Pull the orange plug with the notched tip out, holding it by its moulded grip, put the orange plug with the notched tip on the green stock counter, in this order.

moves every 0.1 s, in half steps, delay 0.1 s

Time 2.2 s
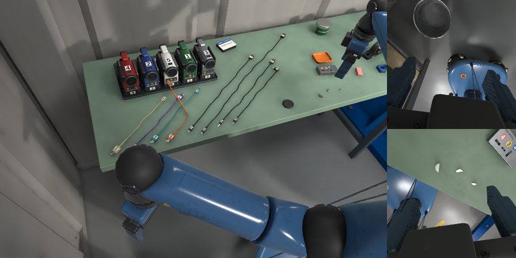C555 R642664435500600500549500587094e664629361 L488659297500600500549500587094e564615277

hold
B502500497
B507500488
B513501476
B519501465
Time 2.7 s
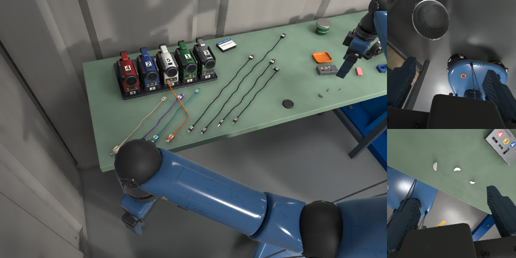C555 R645664436500600500552500585094e664629362 L486659304500600500552500585094e561615282

B524501456
B529500448
B532500442
B533501440
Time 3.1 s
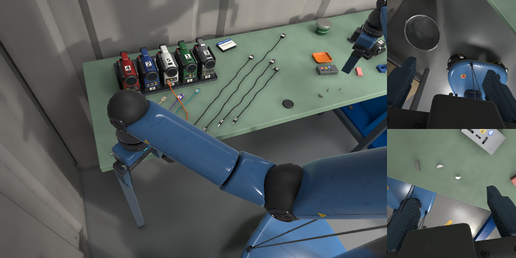C555 R655664442500600500565500576094e663629366 L477659337500600500565500576094e548615303

B533501440
B531500442
B529500446
B525501453
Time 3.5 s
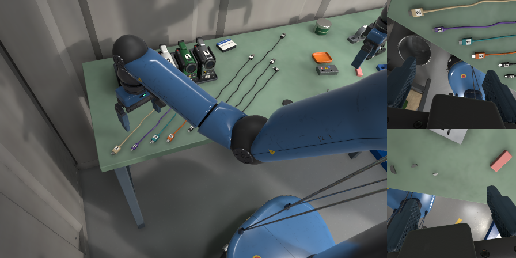C555 R668664447500600500577500564094e662629371 L475660375500600500577500564094e538615328

B520501463
B515500473
B508500485
hold
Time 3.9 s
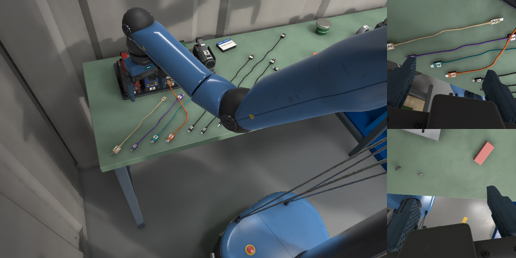C555 R675665450500600500582500557094e662629374 L476660394500600500582500557094e535615342

hold
hold
hold
hold
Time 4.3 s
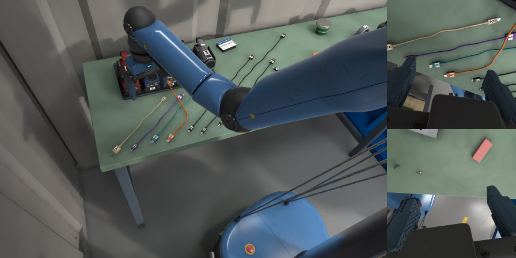C555 R675664448500600500582500557094e662629373 L476659393500600500582500557094e535615341

hold
L510504516503504501484
L521510529503508503460
L532516542505512502460
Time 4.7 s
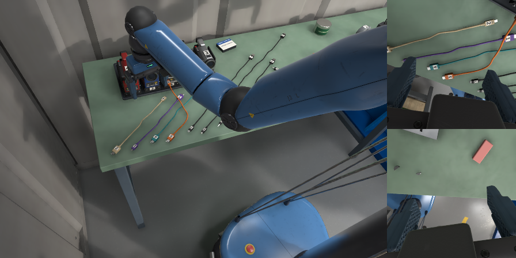C555 R675664449500600500582500557094e662629374 L478661397499600501584500554086e537615342

L541524555508516504460
L544534563510518505473
L544540563510518505500
L540542556508518504500
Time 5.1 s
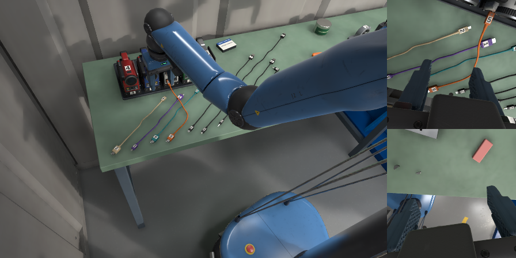C555 R675664449500600500582500557094e662629374 L487668409497600508590500543052e542616345

L534542547508516504500
L523532534508512504500
L516522520505508502500
L508512510
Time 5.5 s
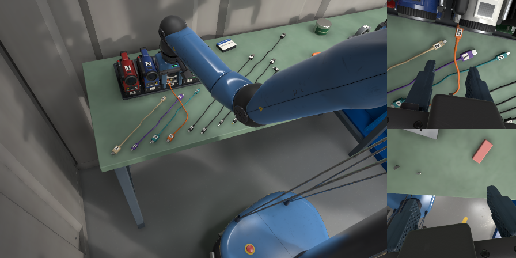C555 R675664449500600500582500557094e662629374 L493675417495599513594500534044e544616346

hold
hold
hold
L496506508500500500493
L493512515500500500482
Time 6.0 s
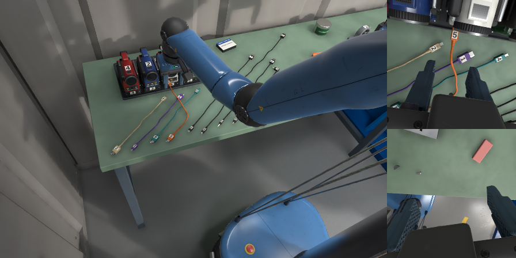C555 R675664449500600500582500557094e662629374 L493676418495599513594500534044e544616347

L489520523
L487526528
L488528526
L491528522
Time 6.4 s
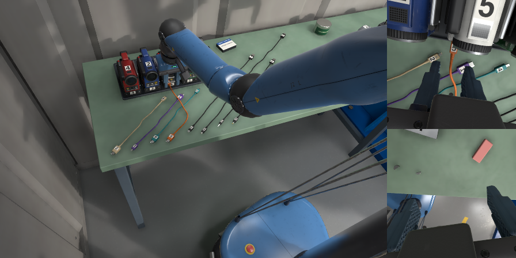C555 R675664449500600500582500557094e662629374 L491681423495599513594500534026e540611353

L494524517
L495518510
L498510505
L499506503
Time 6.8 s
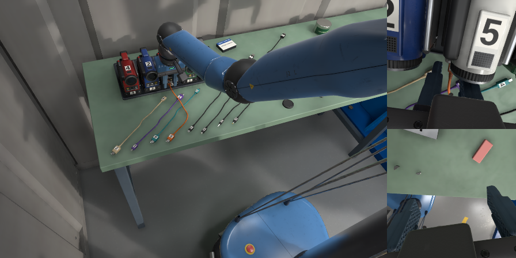C555 R675664449500600500582500557094e662629374 L489686426495599513594500534026e538607357

hold
hold
L500500500502500499474
hold
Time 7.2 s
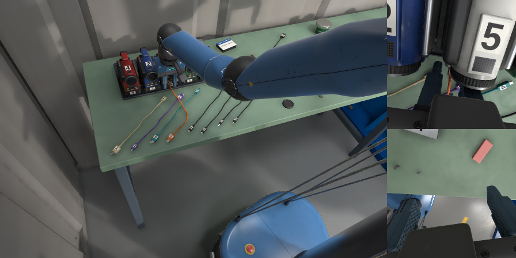C555 R675664449500600500582500557094e662629374 L489686427495599513594500534026e538607357

hold
hold
hold
hold
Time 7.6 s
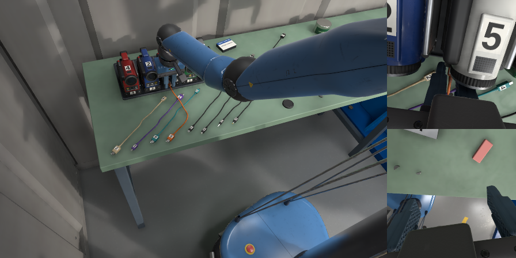C555 R675664449500600500582500557094e662629374 L489687427496599514594499534010e538607357

hold
hold
L501500497
L502500493
L504498488
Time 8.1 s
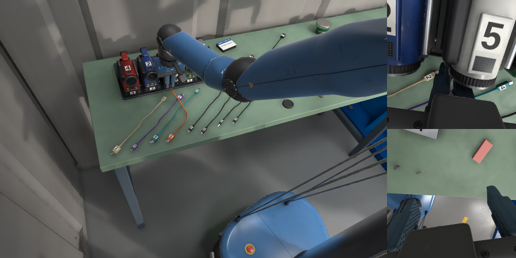C555 R675664449500600500582500557094e662629374 L489687427495599514594499534010e538608356

L505498485
L506498483
L506498483
hold
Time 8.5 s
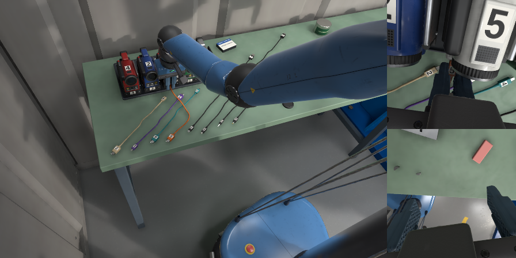C555 R675664449500600500582500557094e662629374 L490686424496599514594499534010e539610353

hold
hold
hold
L500500500
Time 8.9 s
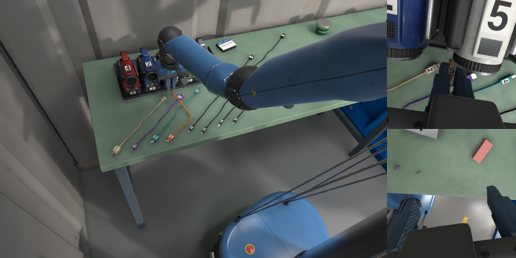C555 R675664449500600500582500557094e662629374 L490687424496599514594499534010e539610353

hold
R501498497 L503498497
hold
hold
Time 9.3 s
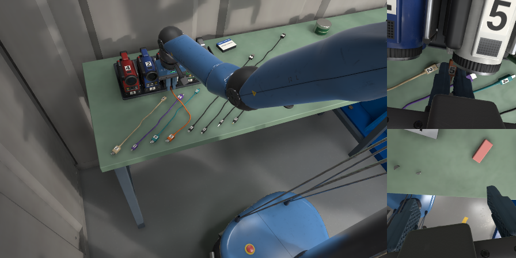C555 R675664449500600500582500557094e662629374 L491686423496599514594499534010e540611353

hold
L507494502498506501500
L518490502498514501500
L529492502498522501500
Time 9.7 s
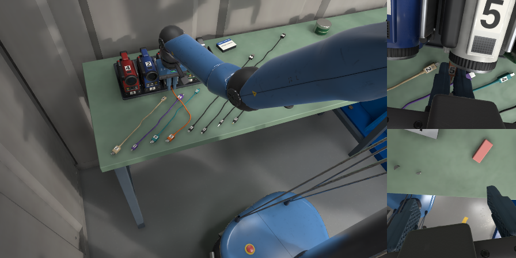C555 R675664449500600500582500557094e662629374 L492685424496599513596500529010e541611353

L537496502498526501500
L544498503497532499500
L549498506497536499500
L551502507497536499500
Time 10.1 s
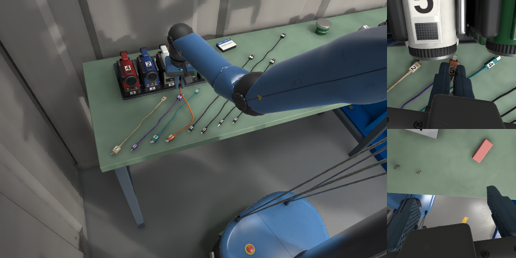C555 R675664449500600500582500557094e662629374 L501685425499599512600500506010e545614352

L551504507498536501500
L549506506498538501500
L551510505497538499500
L549510506497536499500
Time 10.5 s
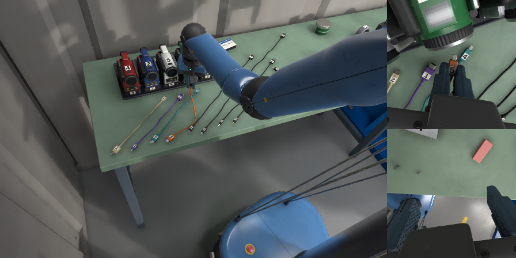C555 R675664449500600500582500557094e662629374 L513686426502599510597500477010e550616351

L548514504498536501500
L542518504498534501500
L536520504497530499500
L531524504499518498500
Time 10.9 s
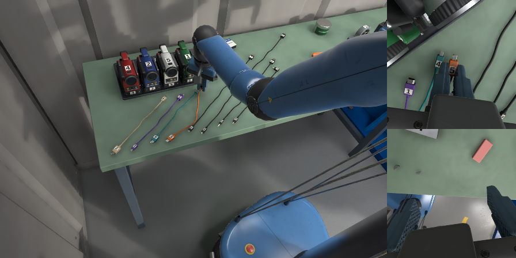C555 R675664449500600500582500557094e662629374 L522690427504600507588500453010e553616352

L524528502500508500500
L515526501
L506518500
L502512499
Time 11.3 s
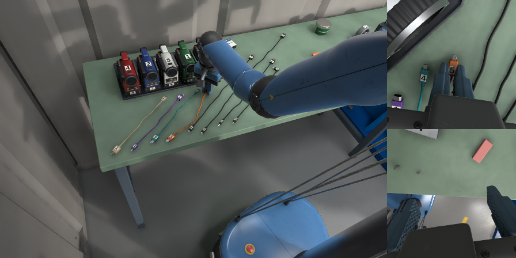C555 R675664449500600500582500557094e662629374 L526696427504600507587500450010e554616353

L500508500
hold
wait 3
L500500500500500500516
hold
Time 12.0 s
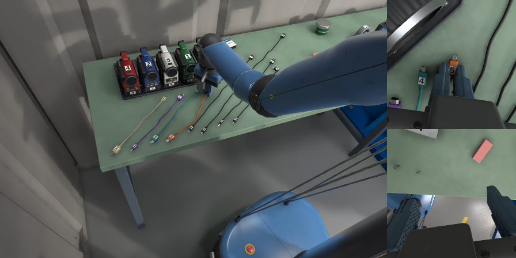C555 R675664449500600500582500557094e662629374 L526697427504600507587500450010e554616353

hold
hold
hold
hold
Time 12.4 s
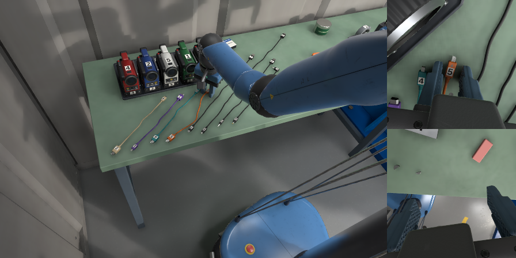C555 R675664449500600500582500557094e662629374 L526697427504600507587500450026e554616353

L498494501
L500484500
L500464500
L499442498
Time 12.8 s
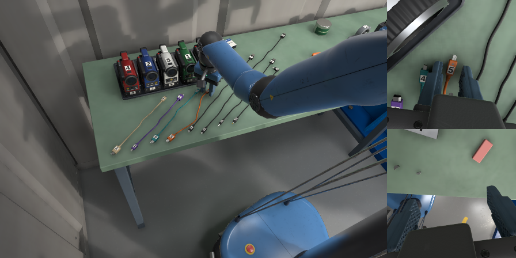C555 R675664449500600500582500557094e662629374 L525693428504600507587500450026e554616352

L499422498
L502410499
L502414499
L502434499
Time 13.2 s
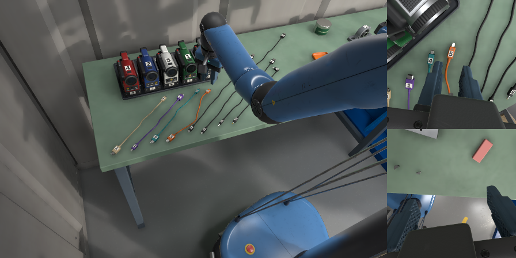C555 R675664449500600500582500557094e662629374 L526674427504600508587500450026e555618350

L500460500
L500482500
hold
hold
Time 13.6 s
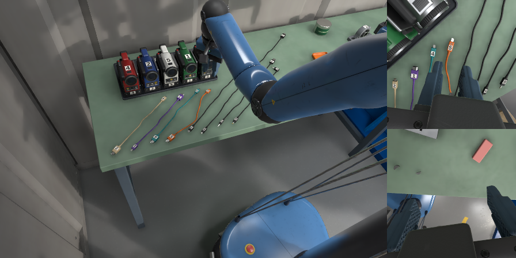C555 R675664449500600500582500557094e662629374 L526669427504600507587500450026e555617350

hold
L500500500
hold
hold
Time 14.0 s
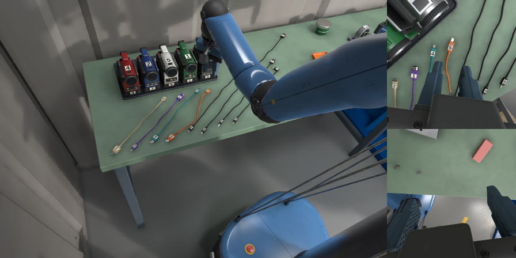C555 R675664449500600500582500557094e662629374 L526669427504600507587500450026e555617350

hold
hold
hold
hold
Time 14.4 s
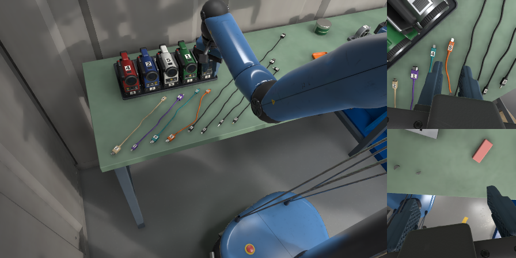C555 R675664449500600500582500557094e662629374 L526669427504600507587500450026e555617350

done
